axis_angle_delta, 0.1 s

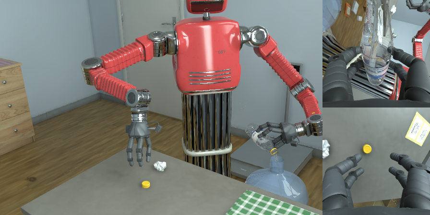R 567 -371 854, 34 -6 -94, 87 -37 34, 60, tips 18 -38 147, 18 38 147, -18 38 147, -18 -38 147. L 383 168 798, -21 -93 -29, 14 -32 94, 46, tips 18 31 145, 18 -31 146, -18 -32 146, -18 33 146. Camera 1725 -357 1521, -93 6 -37, 9 99 -6

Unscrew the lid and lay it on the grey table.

right position: 0.0 0.0 0.0; thumb: 0.0 0.0 0.0; index: 0.0 0.1 0.0; middle: 0.0 0.0 0.0; ring: 0.0 -0.1 0.0
left position: -0.1 0.0 0.2; rotation: -0.02 1.00 0.00 1.2; gripper: 3.1; thumb: 0.0 -3.2 -1.2; index: 0.0 4.6 -2.2; middle: 0.0 4.6 -2.1; ring: 0.0 -4.5 -2.0
